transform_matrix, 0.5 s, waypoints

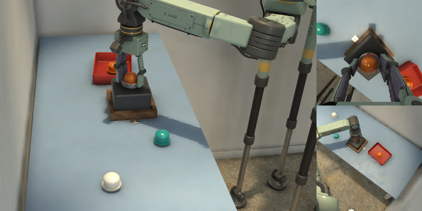R 723 -103 105, 0 0 -100, 40 -92 0, 55. Base. Camera 1318 907 768, -48 -69 -54, -84 55 4
matrix: 0.918 0.397 0.001 0.723 0.397 -0.918 -0.001 -0.103 0.001 0.001 -1.000 0.105; gripper: 0.055
base: 0.000 0.000 0.000

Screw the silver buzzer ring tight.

matrix: 0.760 -0.650 -0.001 0.723 -0.650 -0.760 -0.003 -0.102 0.001 0.002 -1.000 0.105; gripper: 0.043
